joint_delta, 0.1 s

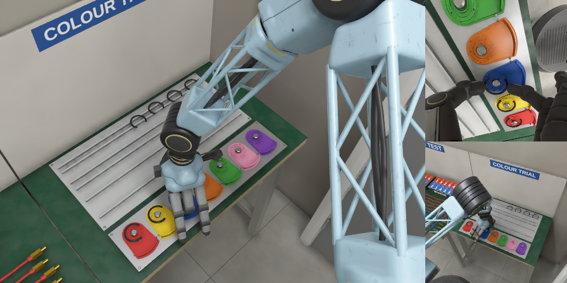R joints 37 53 32 119 -62 26 -121, 603 -89 21, 1 4 -100, -96 28 1, 41, tips 0 -33 158, 30 118 162, 0 31 160, -30 118 162. Torso joints 599. Camera 186 172 951, 44 -38 -81, -58 -81 6

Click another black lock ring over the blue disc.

R498501499498501501501497t500501500i500500500m500498499r500500499
